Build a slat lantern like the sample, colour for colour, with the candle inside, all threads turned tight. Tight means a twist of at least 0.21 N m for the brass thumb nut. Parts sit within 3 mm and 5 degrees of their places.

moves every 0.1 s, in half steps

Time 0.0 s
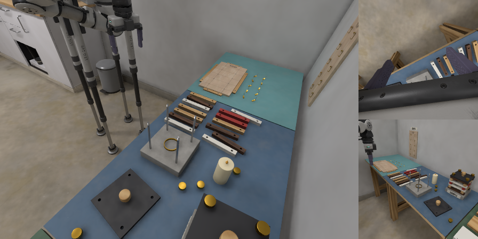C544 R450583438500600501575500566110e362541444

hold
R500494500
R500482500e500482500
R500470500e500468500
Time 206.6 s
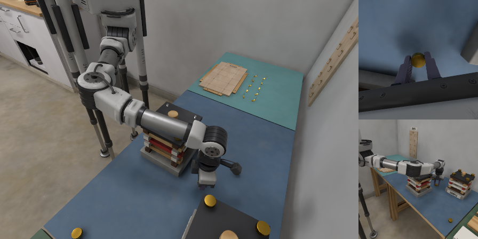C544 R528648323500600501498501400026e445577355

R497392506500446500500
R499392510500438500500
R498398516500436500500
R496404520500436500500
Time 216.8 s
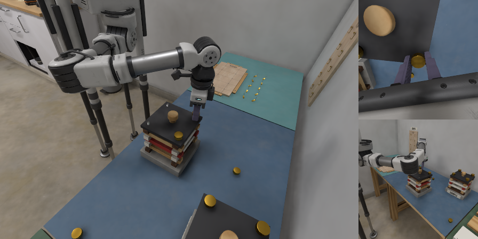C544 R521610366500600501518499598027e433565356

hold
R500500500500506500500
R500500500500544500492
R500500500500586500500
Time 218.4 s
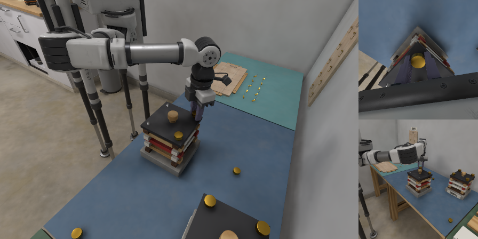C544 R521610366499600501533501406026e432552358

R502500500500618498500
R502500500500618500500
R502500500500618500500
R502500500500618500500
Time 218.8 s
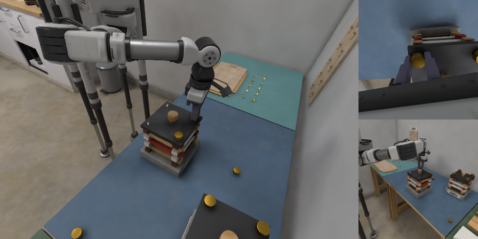C544 R521610366499600501454500411026e432547359

R502500500500616500500
R502500500500616500500e501474508
R502500500500618500500e500500500
R502500500500618500500
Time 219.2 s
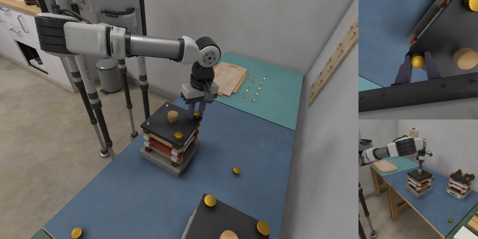C544 R521610366499600501404499472026e432543360

R502500500500618500500e500494502
R502500500500618500500e500504498
R502498500500618500500
R502498500500618500500e501482506
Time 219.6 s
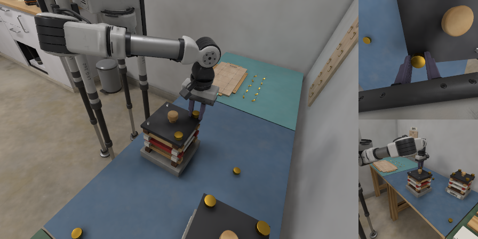C544 R521610366499600501413499550026e432542360

R502498500500618500500
R502498500500610500500
R502498500500572500500
R502498500500532500500
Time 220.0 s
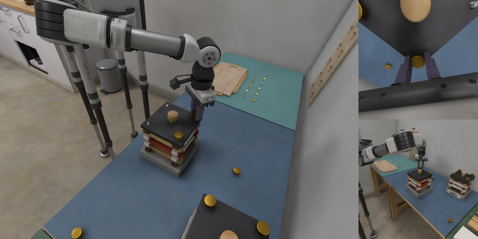C544 R521610366499600501459499591026e433537363

hold
hold
R502498500500498500510
R502498500500498500508
hold
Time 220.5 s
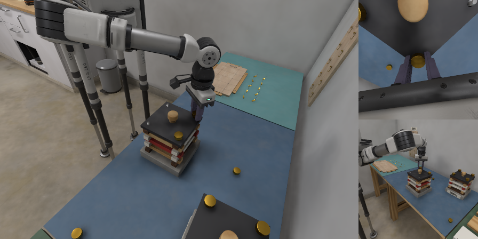C544 R521610366499600501460499592028e433536363

hold
R500500500500492500500
R498502500500454500500
R498502500500412500500e493534487
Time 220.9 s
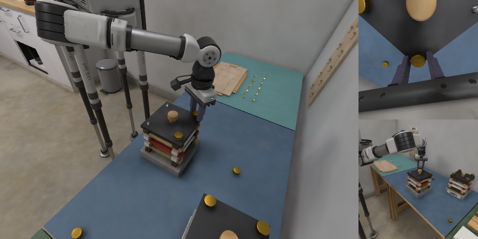C544 R521610366499600501443499582034e433537362

R500500500500388500500
R500500500500382500500
R500500500500382500500
R500500500500382500500
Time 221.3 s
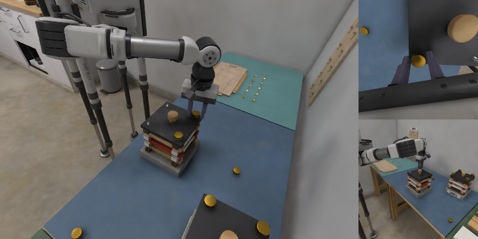C544 R521610366499600501401499516034e432544360

R500500498500382500500
R500500500500382500500
R500500500500382500500
R500500500498382500500
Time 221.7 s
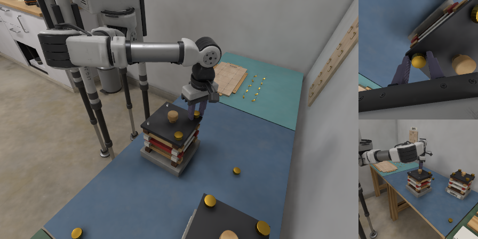C544 R521610366499600501421500439034e432550358

R500500500500382498500e501536492
R498500500500382500500
R500500500500382500500
R500500500498382500500
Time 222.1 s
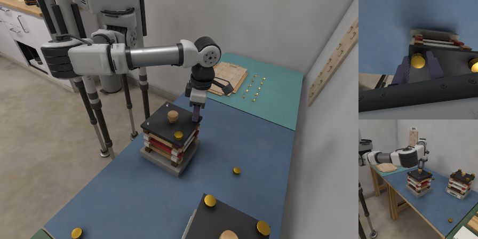C544 R521610366500600501490500400034e432556357

R500502500500382500500
R500500500500382500500
R500500500500382500500
R500500500500382500500
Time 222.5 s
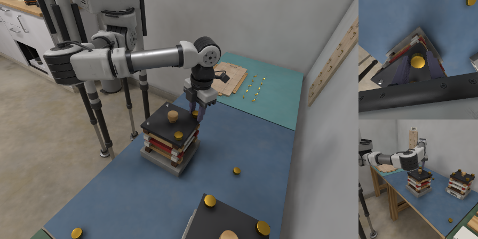C544 R521610366500600501566501425034e432560356

R498500500500382500500
R500500500500382500500
R500500500500382500500
R500500500500382500500e502520498
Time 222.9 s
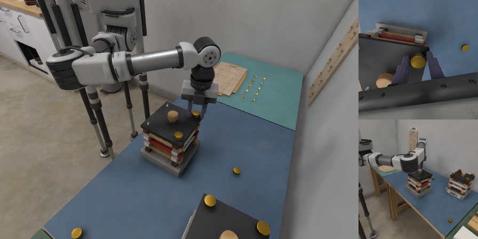C544 R521610366500600501600500496034e433563356

R500500500500382500500e500500500
R500500500500382500500e496484502
R500498498498382500500
R500502500498382500500
